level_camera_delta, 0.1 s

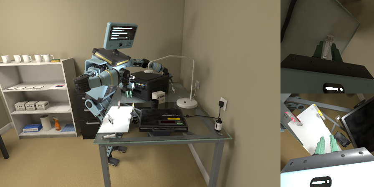R -106 441 1163, 10 97 24, 92 0 -39, 18. L 415 597 2066, 45 89 13, 87 -46 17, 28. Base. Camera 621, -1 34 94, 100 3 0

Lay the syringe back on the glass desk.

R500500500 L492480498500500500500 B500500500
